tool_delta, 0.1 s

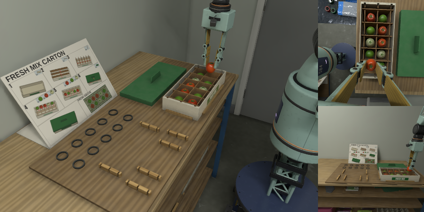R 255 543 1138, -2 100 -2, -82 -1 57, 39. Base. Camera 695, 0 58 82, 100 -1 0

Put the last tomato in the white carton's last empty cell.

R478496520500496490496 B500500500
